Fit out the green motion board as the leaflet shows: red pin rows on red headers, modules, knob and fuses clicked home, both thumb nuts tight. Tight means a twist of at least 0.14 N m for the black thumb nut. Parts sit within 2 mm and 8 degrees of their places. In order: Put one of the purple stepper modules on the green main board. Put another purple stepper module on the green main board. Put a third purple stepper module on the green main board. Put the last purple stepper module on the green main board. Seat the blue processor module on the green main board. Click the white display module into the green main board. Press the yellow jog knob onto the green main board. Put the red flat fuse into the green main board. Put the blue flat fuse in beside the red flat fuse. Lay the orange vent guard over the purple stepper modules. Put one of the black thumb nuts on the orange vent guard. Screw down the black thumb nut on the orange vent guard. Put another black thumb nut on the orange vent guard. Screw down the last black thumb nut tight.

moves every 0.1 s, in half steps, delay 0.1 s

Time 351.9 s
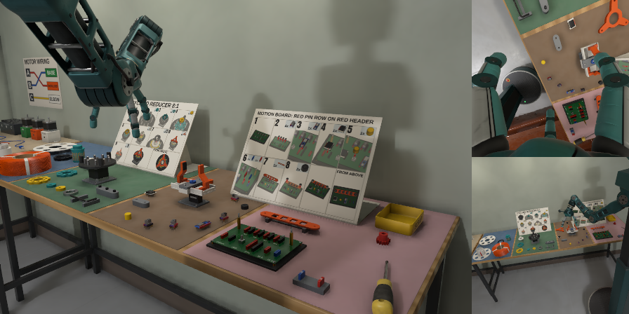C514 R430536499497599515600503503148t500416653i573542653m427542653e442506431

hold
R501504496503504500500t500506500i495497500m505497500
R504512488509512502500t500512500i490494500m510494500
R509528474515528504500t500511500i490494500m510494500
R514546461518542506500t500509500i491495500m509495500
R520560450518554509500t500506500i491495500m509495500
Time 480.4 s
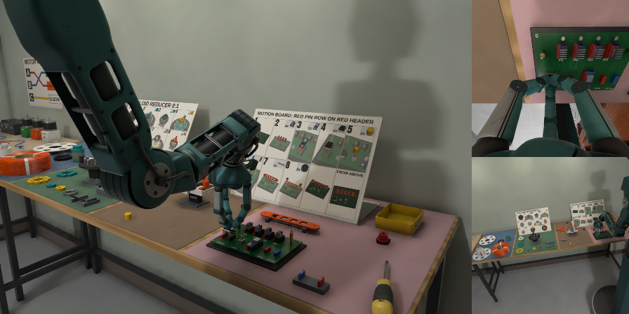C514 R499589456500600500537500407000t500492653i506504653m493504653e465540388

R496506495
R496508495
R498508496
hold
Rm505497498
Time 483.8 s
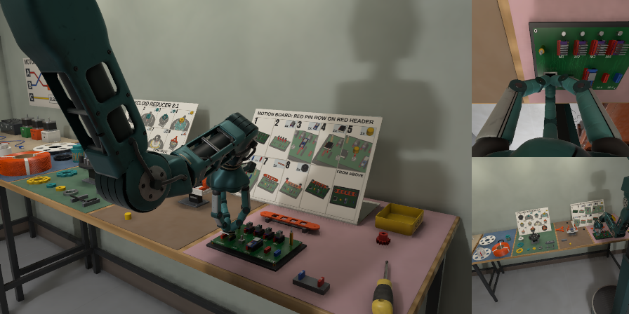C514 R498590454500600500537500407000t500492652i507504652m494504651e464540386

R490496487
R491502488t500502500i500500501m499501501
R496506495
R502508501
Rm501499500
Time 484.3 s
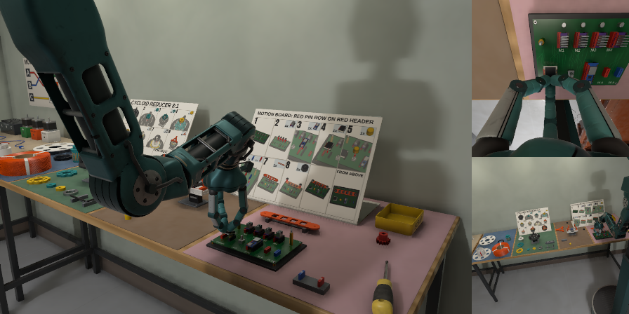C514 R497590452500600501537500407001t500492653i507504652m492505652e463541384

R502510504
R502512504t500505497i496498497m505497496
hold
R502514501t500506497i495497497m505497496
R502514501m505497497
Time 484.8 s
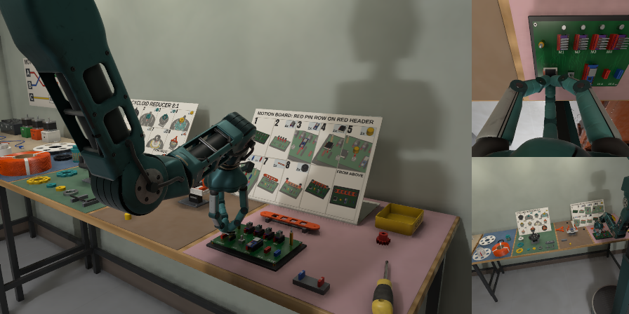C514 R497590453500600500537500407000t500492652i507504651m493504651e463541385

R502516501
hold
Ri494497498
hold
Rm506497498
R501514498
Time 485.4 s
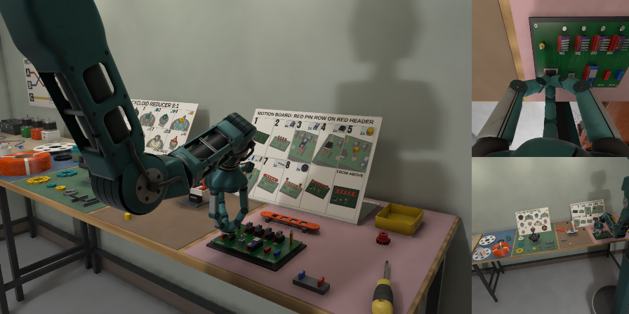C514 R497590453500600501537501407000t500493652i506504651m492504651e463541385

R501506498m507496497
R501498498m506496497
R502490501496500502500t500504498i496498498m504497498
R503486502494500505500t500499499i500500499m500500499
R503490502490500510500t500491500i508504500m493504500
R504498505482500514500t500497500i503502500m498501500
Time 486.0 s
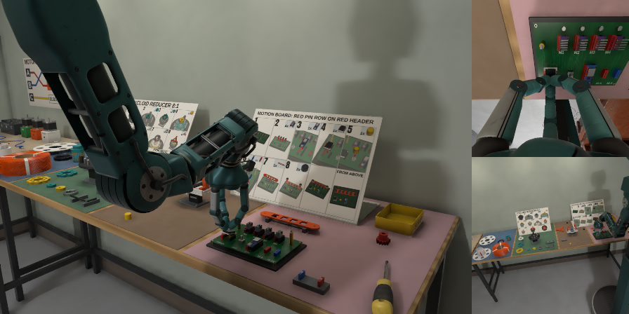C514 R498589453498600498537499407000t500492652i507504652m492504652e465540387

R505502506478500516500t500493501i507504501m494504501
R505502506478500519500t500497500i504502501m497502501
R503502502484500515500t500491500i508504500m492505500
R502498501490500507500t500488500i511506500m489506500
R500498500495500504500t500486500i512507500m487507500
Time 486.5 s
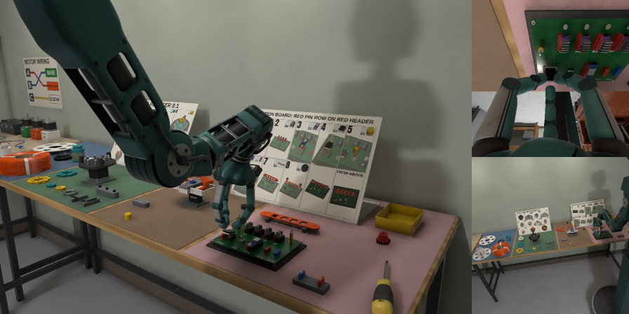C514 R498589454484597480538488408017t500483652i515509652m486508652e473534397

hold
hold
hold
hold
hold
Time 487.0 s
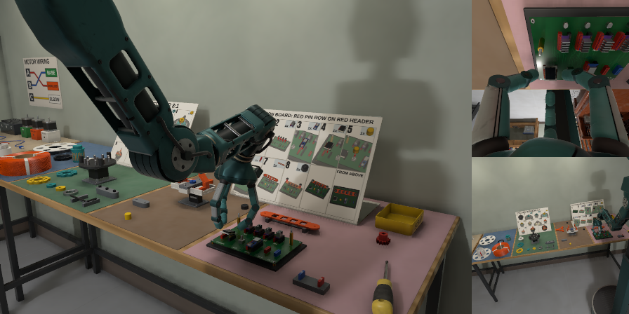C514 R498588454483596478538486409045t500469652i526515652m473516652e474533399

R498506499
R497514498i499500500m501500500
R497518498t500504499i495497499m505497499
R497518498t500501500i499500500m501499500
R495518496t500504499i496497498m505497498
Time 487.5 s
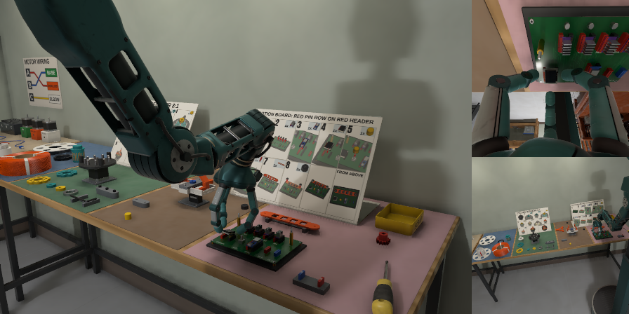C514 R498591454483596478538486409041t500471652i524514652m475514652e474533398

R497514498t500499501i502501501m499501501
R498508499i502501501m498501501
hold
hold
Rt500504500i497498500m503498500
Rt500506500i495497500m505497500
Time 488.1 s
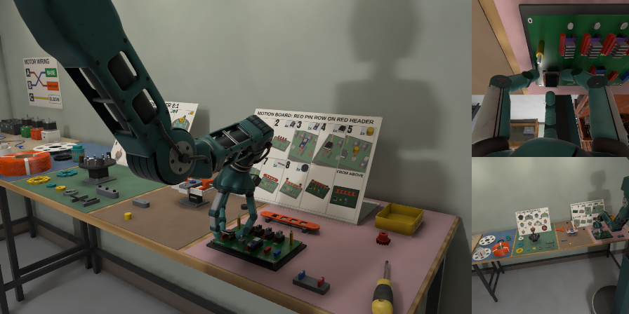C514 R497594453483596478538486409043t500470653i526515653m474515653e473534398

Rt500506500
Rt500506500i495497500m505497500
Rt500505500i499500500m505497500
Rt500504498i495497498m505497498
Rt500508496i489493494m509495495
